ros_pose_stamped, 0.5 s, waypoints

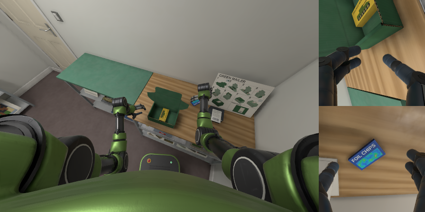R 640 -316 887, 19 14 -97, -1 99 14, 115, tips 0 -66 146, 12 65 147, -12 65 147. L 495 173 914, 37 -66 -66, -40 53 -75, 36, tips 0 27 145, 12 -26 146, -12 -26 147. Base. Camera 101 4 1702, 49 3 -87, 7 -100 0
right_pose: {position: {x: 0.6399, y: -0.3159, z: 0.8871}, orientation: {x: 0.003, y: 0.993, z: 0.071, w: 0.097}}
right_gripper: {position: 0.1146}
right_thumb: {thumb_x: 0.0000, thumb_y: -0.0664, thumb_z: 0.1457}
right_index: {index_x: 0.0115, index_y: 0.0652, index_z: 0.1470}
right_middle: {middle_x: -0.0115, middle_y: 0.0652, middle_z: 0.1469}
left_pose: {position: {x: 0.4954, y: 0.1727, z: 0.9142}, orientation: {x: -0.269, y: 0.870, z: -0.405, w: 0.087}}
left_gripper: {position: 0.0361}
left_thumb: {thumb_x: 0.0000, thumb_y: 0.0272, thumb_z: 0.1451}
left_index: {index_x: 0.0115, index_y: -0.0263, index_z: 0.1461}
left_middle: {middle_x: -0.0115, middle_y: -0.0257, middle_z: 0.1465}
base: {forward: 0.0000, left: 0.0000, turn_left: 0.000}

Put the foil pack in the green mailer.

right_pose: {position: {x: 0.6793, y: -0.3229, z: 0.8595}, orientation: {x: -0.272, y: 0.962, z: 0.000, w: 0.001}}
right_gripper: {position: 0.1142}
left_pose: {position: {x: 0.4948, y: 0.1728, z: 0.9144}, orientation: {x: -0.269, y: 0.869, z: -0.405, w: 0.087}}
left_gripper: {position: 0.0364}
left_thumb: {thumb_x: 0.0000, thumb_y: 0.0267, thumb_z: 0.1451}
left_index: {index_x: 0.0115, index_y: -0.0261, index_z: 0.1460}
left_middle: {middle_x: -0.0115, middle_y: -0.0258, middle_z: 0.1462}
base: {forward: -0.0001, left: 0.0002, turn_left: 0.000}
